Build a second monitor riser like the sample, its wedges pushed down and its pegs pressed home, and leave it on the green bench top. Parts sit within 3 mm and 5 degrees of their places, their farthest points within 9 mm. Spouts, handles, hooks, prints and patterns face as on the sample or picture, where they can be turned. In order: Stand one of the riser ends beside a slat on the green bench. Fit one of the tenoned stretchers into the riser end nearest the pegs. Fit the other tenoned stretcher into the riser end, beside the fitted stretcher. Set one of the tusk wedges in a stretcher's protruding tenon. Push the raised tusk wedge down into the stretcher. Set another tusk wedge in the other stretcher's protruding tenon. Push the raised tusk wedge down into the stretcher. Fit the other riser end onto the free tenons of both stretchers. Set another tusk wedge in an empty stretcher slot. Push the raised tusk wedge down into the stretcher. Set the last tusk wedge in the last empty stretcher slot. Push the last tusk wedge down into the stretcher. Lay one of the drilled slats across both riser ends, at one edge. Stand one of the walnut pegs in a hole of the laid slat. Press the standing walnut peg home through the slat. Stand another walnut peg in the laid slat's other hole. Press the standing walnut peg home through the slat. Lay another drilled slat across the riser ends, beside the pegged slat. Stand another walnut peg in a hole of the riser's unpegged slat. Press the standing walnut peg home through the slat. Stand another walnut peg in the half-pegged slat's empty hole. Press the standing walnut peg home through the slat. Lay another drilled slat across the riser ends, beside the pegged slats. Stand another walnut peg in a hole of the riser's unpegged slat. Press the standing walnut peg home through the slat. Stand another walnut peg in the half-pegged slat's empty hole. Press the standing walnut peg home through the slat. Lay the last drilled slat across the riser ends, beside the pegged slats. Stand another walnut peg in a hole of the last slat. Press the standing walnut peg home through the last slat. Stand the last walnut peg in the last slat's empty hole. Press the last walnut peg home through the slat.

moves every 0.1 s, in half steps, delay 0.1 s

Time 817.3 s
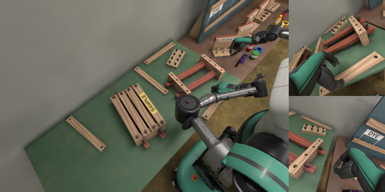C559 R625682433479597488446498584000t509543623i518546620m506544567r490542560l478540554e712621364 L597694366497600503574504433048t515485624i524422625m507422625r490460566l478461560e536645321

Rt505502500i502501501m500500497r500501497l500501498
Rt504493506i501511506m500500497l500501498
Rt503486508i501517507r500501498l500501498
Rt503486507i501517507m500501498r500501498
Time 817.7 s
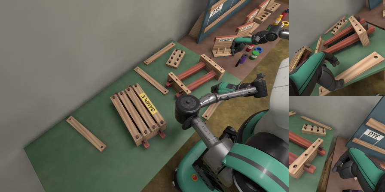C559 R625682433479597488446498584000t509552618i520534614m506545564r490543557l478542552e712621364 L597694366497600503574504433048t515485624i524422625m507422625r490460566l478461560e536645321

Rt502487505m500499501r500500501l501499501
Rm500499503r500499503l501499503
Rt502506497i501494498m500499505r500498504l501498504
Rt504524488i503478490
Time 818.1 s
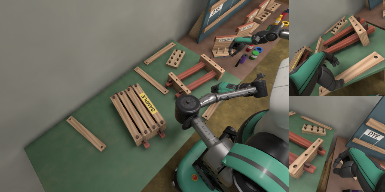C559 R625682433479597488446498584000t511538626i521552622m506545564r490543557l478541552e712621364 L597694366497600503574504433048t515485624i524422625m507422625r490460566l478461560e536645321

Rt506535478i504468481m500500501r499500500l501500500
Rt506527484i505475485m500500497r500501497l500501498
Rt507512494i505491494
Rt504498503i499505503m500500497l500501498
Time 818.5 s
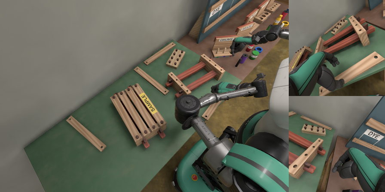C559 R625682433479597488446498584000t509556616i521531613m506545566r490542558l479541553e712621364 L597694366497600503574504433048t515485624i524422625m507422625r490460566l478461560e536645321

Rt504491506i501513506m500500497r500501498l500501498
Rt503484508i500518508r499501498
Rr499501499
Ri501512505m500499502r500499502l501499502
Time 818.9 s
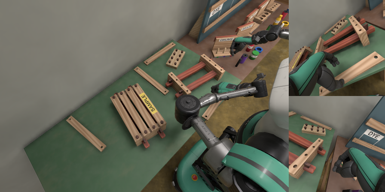C559 R625682433479597488446498584000t509549621i520540617m506545563r490543556l478542550e712621364 L597694366497600503574504433048t515485624i524422625m507422625r490460566l478461560e536645321

Rt502494502m500499504r500499503l501499503
Rt502507497i501494498m500499504r500498504l501498504
Rt504524489i503478490r500499502l500499502
Rt507535478i505468480m501500500r499500500l501500500
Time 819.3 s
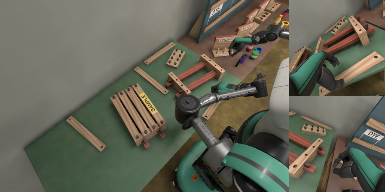C559 R625682433479597488446498584000t511540625i521550622m506544566r490542558l479541553e712621364 L597694366497600503574504433048t515485624i524422625m507422625r490460566l478461560e536645321

Rt506527484i505475484m500500497r500501497l500501498
Rt507512493i505491494
Rt504498502i500504502m500500497l500501498
Rt504491506i501512506m500500497r500501498l500501498
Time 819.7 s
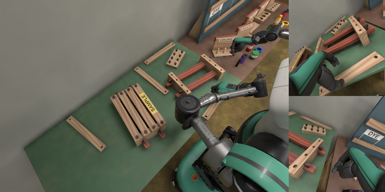C559 R625682433479597488446498584000t509555616i521532613m506545565r490542557l478541552e712621364 L597694366497600503574504433048t515485624i524422625m507422625r490460566l478461560e536645321

Rt503485508i500518508r500501498
Rt502486507m500500499r500501499
Ri501512505m500499502r500499502l501499502
Rm500499504r500499503l501499503
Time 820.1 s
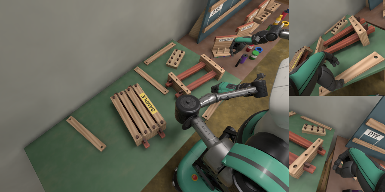C559 R625682433479597488446498584000t509545623i520545620m506545562r490543555l478542550e712621364 L597694366497600503574504433048t515485624i524422625m507422625r490460566l478461560e536645321

Rt503507497i501494498m500499505r500499504l501499503
Rt504524488i503479490 L501514498
Rt507535478i505468481m500501500r499500500 L504536495500498500500e507536494
Rt506528483i505474484m500500497r500501497l500501498 L505550494e509556489
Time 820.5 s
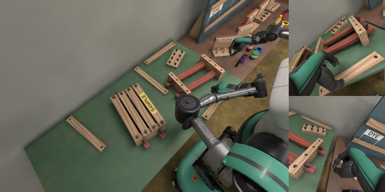C559 R625682433479597488446498584000t511544623i520547621m506544567r490542559l479541553e712621364 L597695366497600503574504433048t515485624i524422625m507422625r490460566l478461560e536646321

Rt507512494i505490495m500500497 L505554494e509556484
Rt505498502i499505503m500500497 L502540495t500495500i500505500m499504500e507542485
Rt504491506i501513507r500501498l500501498 L502522496e505528489
Rt503485507i500518507m500500497r499501498 L500510500m500504500e502516495
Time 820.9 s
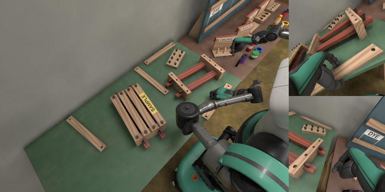C559 R625681434479597488446498584000t509553618i520533615m506545565r490543557l478542552e712621364 L598705365497600503575504434046t515484624i524423625m507422625r490460566l478461560e538657318

Ri501516507m500500499r499500499l500500499 Lt500496500i500504500m500504500e501508498
Rm500499502r500499502l501499502 Li500504500m500504500
Rm500499504r500499503l501498503 Lt500497500i500504500m500504500
Rm500499504r500499504l501498503 L501500498500500500500t500497500i500505500m500499500
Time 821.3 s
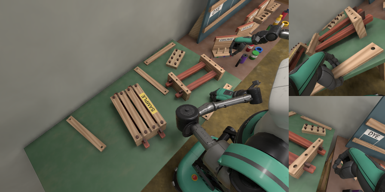C559 R625682433479597488446499584000t510541624i521549622m506545563r490543556l478542551e712621364 L598707365497600503575505434036t515479624i524427625m506428625r490460566l478461560e538659318

Rt503515494i501485493m500500503r500499503l501499503 Lt500501500i500499500m500499500
Rt505530484i504472484m500500501r500500501l500500501 Lt500494499i500503499m500503499r500500499l501500499
Rt506534479i508469479m500500498r500501498l500501499 L499498502t501488498i499506499m500507499r500500497l501500497
Rt507525486i508479487m500500497l500501498 L497494503t501483496i499509498m500509498e500506496
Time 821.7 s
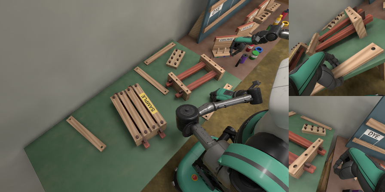C559 R625682433479597488446498584000t509542623i518546621m506544567r490542560l479540554e712621364 L598707365497600504575505434036t515479624i524428625m506428625r490460566l479461560e538659318

Rt505505498i503499499r500501497l500501498 L490488509r500500497l501500497e497512492
Rt504493505i501511507m500500497l500501498 L484482517t501483496i499509498m500508497r500500497l501499497e494508493
Rt503487508i500517509r500501498l500501498 L479480521r500500497
Rt503484507i501519508m500500497r500501498l500501498 L476476524r500500497l500500498
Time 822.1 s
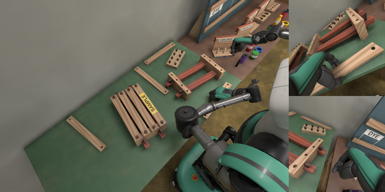C559 R625682433479597488446498584000t509553618i520534615m506545565r490543557l478542552e712621364 L596705367497600503575504434032t515477624i524430625m507429625r490460562l479461556e537661316

Rt501486506m500500501r500499500l501500501 L481482518r500500497l500500498
Rm500499503r500499502l501499502 L492492507
Ri500503501m500499504r500498504l501498503
Rt503516493i500484493m500499503l501499503 Lm499508498r500499498l500499499
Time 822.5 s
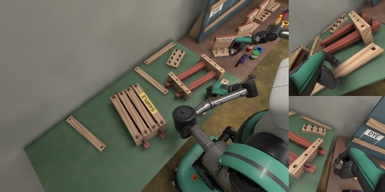C559 R625682433479597488446498584000t511538625i521552622m506545564r490542556l478542551e712621364 L592701371497600503575504434032t515477624i524430625m507430625r490460559l479461553e535659316

Rt506531483i504471484l500499501 L500498500
Rt506534478i508469480m500501499r500501499l500500499 L500484500
Rt506525486i507479487m500500497r500501497l500501498 L500464500r499499499l500499499
Rt505505499i502500500m500500497l500501498 L500448500e496464514
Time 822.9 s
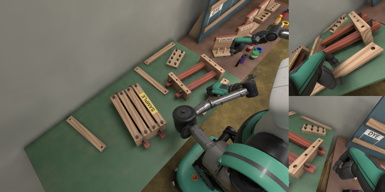C559 R625682433479597488446498584000t509553618i520534615m506544566r490542559l478540553e712621364 L592700371497600503575505434032t515477624i524430625m506430625r491459557l479460552e535659316

Rt504492505i501512507m500500497r500501498l500501498 L498440499e492440518
Rt503486508i500518509r500501498l500501498 L497436501r500498499e492432518
Rt502484507i500519508m500501497 L498438504e493434515
Rt501486506m500500501r499500500l501500501 L492450514500506500500e488440508
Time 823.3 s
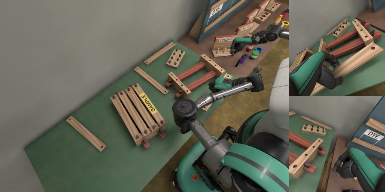C559 R625682433479597488446498584000t510551619i520538617m506545563r490543556l478542551e712621364 L592688371497600504575505434032t515477624i524430625m506430625r490458556l478459551e534648320

Ri501509503m500499503r500499503l501499503 L480470530500512500500e479446497
Rt503497501i500502502m500499505 L471488540500516500500e474452490
Rt503516493i500484494m500499504r500499503l500499503 L470494543500518500500e474462489
Rt506531484i504471485m500500502l500499501 L470498543501518498500e475480487
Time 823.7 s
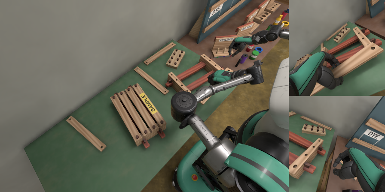C559 R625681434479597488446498584000t511538625i521553623m506544565r490542558l479541553e712621364 L588681377497600504570505428032t515477624i524430625m506430625r490457556l478459551e530636320

Rt506534479i508468479m500500499r500500499l500500499 L470498543501518498500
Rt506525486i507478486m500500497r500501497 L470498543500518500500
Rt505507497i503497498m500500497l500501498 L471498540500518500500
Rt504494505i501511506m500500497r500501498l500501498 L479498528501512498500
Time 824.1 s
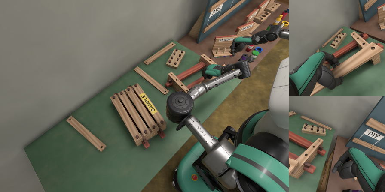C559 R625682433479597488446498584000t509555616i521532614m506545566r490542558l478541553e712621364 L583681385498600504560504420032t515477624i524430625m506430625r490457556l478459551e526633317

Rt503487508i500517509r500501498l500501498
Rt503485507i500518508m500501497 L499500502
Ri501514506m501500500r500500501l501500501
Rm500499503r500499503l501499503
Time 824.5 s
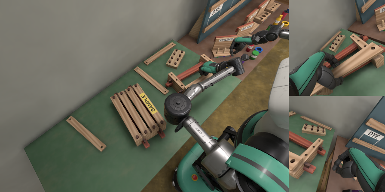C559 R625682433479597488446498584000t510549621i520541618m506545563r490543556l478542550e712621364 L579681390499600504554504416032t515477624i524430625m506430625r490457556l478459551e524633316

Rm500499504r500498504
Rt503512495i502488495m500499504l501499503 L500502500499502502500
Rt505528486i504474486m500500502l500499501 L501510498498502504500
Rt506534479i502470481m500500499r500501499l500500499 L501518498498502504500
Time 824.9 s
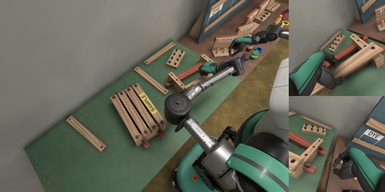C559 R625682433479597488446498584000t512540624i523549622m506544566r490542559l479541553e712621364 L580681390498600504554504416032t515477624i524430625m506430625r490457556l478459551e524633316

Rt506523486i502481489m500500497r500501497l500501498 L500522500
Rt505508496i504492495m500500497 L500520500t500491498i500505499m500505498
Rt505499502i502502500m500500497r499501497l500501498 L500516500t500499500i500501500m500501500
Rt504493506i502509503l500501498 L501510498t500501500i500499500m500499500
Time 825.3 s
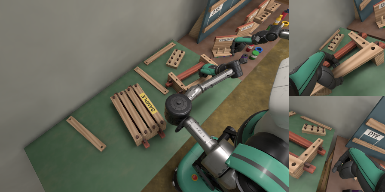C559 R625682433479597488446498584000t509555616i520534615m506545565r490542557l478541552e712621364 L579686390497600503553504415033t515478624i524430625m506430625r490457556l478459551e525635316

Rt503486508i500516506m500500497r500501498 Lt500501500i500498500m500498500
Rt503486507i501516507r500501499 Lt500501500i500497500m500498500
Rt502488505m500499501r500500502l501499502 L501500498t500502500i500497500m500497500
Rm500499504r500499503l501498503 Lm500498500
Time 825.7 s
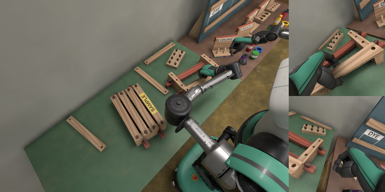C559 R625682433479597488446498584000t509546623i520545619m506545562r490543555l478542550e712621364 L580687390497600503553504415037t515480624i524428625m506428625r490457556l478459551e525636316

Rt502503499i500497500m500499505r500498504l501498504 Lm500498500r500501502l500501502
Rt504520490i502481492 Lr500503503l501503503
Rt506533480i504469482m500500501r500500501l500500501 L500490500r500502506l500502505
Ri507472482m500501498r500501498l500501498 L500474500i500499500r500501504e501482503
